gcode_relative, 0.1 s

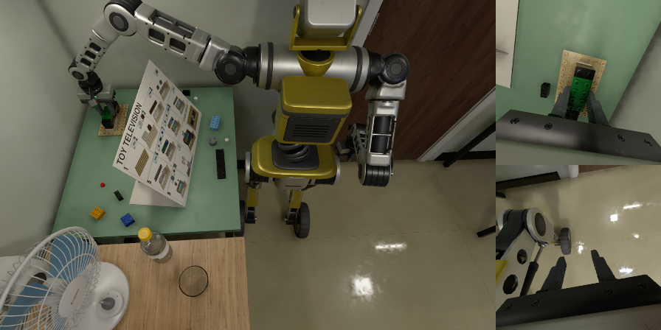R 90 -280 598, 0 0 -100, 18 -98 0, 48. L 120 705 828, 0 -1 -100, -11 99 -1, 30. Base. Camera -597 187 1677, 51 -3 -86, 2 -100 4

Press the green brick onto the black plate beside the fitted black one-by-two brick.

T2 G91 G1 X0.0 Y0.1 Z-3.5 A0.0 B0.0 C0.0 S0.4
